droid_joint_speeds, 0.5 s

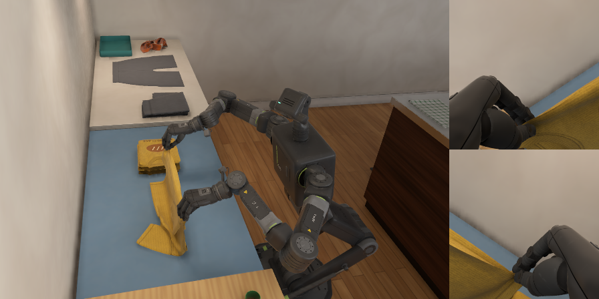R joints 103 60 -79 124 39 -72 70, 571 -222 207, 47 0 -88, 88 0 47, 0, tips 14 42 125, 22 49 125, 8 54 128, -12 47 122, -28 49 109. L joints 93 57 -67 125 37 -78 66, 569 210 209, 47 0 -88, -88 0 -47, 0, tips 15 -37 125, 21 -52 126, 4 -53 127, -12 -47 122, -27 -49 109. Torso joints 172. Base. Camera 730 1217 1153, -23 -80 -55, -97 24 6

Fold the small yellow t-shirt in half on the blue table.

[-0.26, -0.03, -0.13, -0.07, -0.25, 0.15, 0.12, 1.00, 0.000, 0.000, 0.000, 0.000, 0.000, 0.000, 0.000, 0.000, 0.000, 0.000, 0.000, 0.000, 0.000, 0.000, 0.000, -0.26, -0.01, -0.14, -0.07, -0.24, 0.17, 0.10, 1.00, 0.000, 0.000, 0.000, 0.000, 0.000, 0.000, 0.000, 0.000, 0.000, 0.000, 0.000, 0.000, 0.000, 0.000, 0.000, 0.077, 0.000, 0.000, 0.000]
